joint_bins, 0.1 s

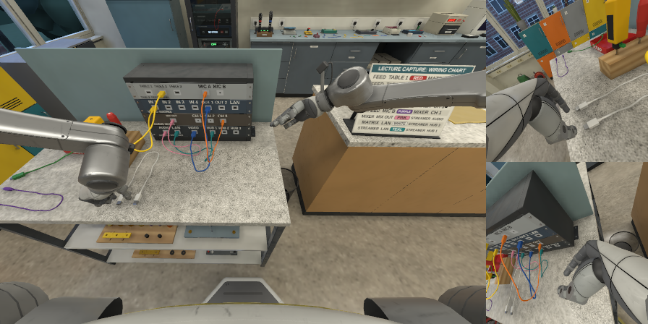R joints 95 72 -108 101 -31 29 -136, 607 -109 1082, -30 85 -43, 81 -1 -59, 11, tips 15 31 134, 17 70 135, 7 47 80, -11 43 71. L joints 99 83 -116 137 -113 92 -11, 398 395 951, 18 0 -98, 3 -100 0, 18, tips 15 -27 134, 16 -74 136, 7 -47 80, -11 -43 71. Torso joints 713. Base. Head 0 48. Camera 134 0 1410, 67 0 -74, 0 -100 0

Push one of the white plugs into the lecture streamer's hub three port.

128 128 128 128 128 128 128 29 128 128 128 128 128 128 128 128 128 128 128 128 124 124 128 121 126 124 126 44 128 128 128 128 128 128 128 128 128 128 128 128 128 128 128 128 128 128
